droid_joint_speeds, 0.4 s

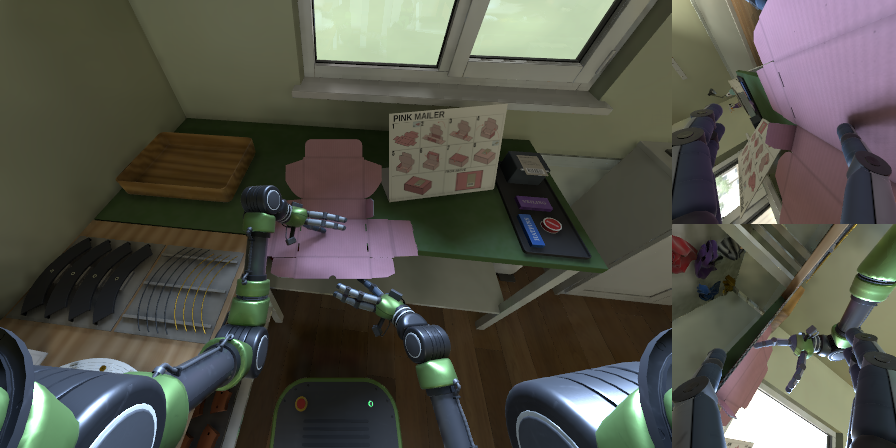R joints -9 -35 130 22 -38 -80, 400 -44 31, 56 83 -7, -57 44 70, 126, tips 0 -75 145, 12 74 147, -12 74 146. L joints -5 17 106 22 -101 -91, 570 18 74, 4 -88 -47, 42 44 -79, 126, tips 0 70 147, 12 -74 147, -12 -74 147. Torso joints 448. Base. Head 0 52. Camera 104 0 687, 62 0 -79, 0 -100 0

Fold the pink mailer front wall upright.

[-0.01, 0.00, 0.02, -0.03, -0.02, 0.04, 0.00, 0.000, 0.000, 0.000, 0.000, 0.000, 0.000, 0.000, 0.000, 0.000, 0.00, 0.00, 0.00, 0.00, 0.00, 0.00, 0.00, 0.000, 0.010, -0.005, 0.000, 0.000, 0.000, 0.000, 0.000, 0.000, 0.000, 0.000, 0.000, 0.000, 0.00, 0.00]
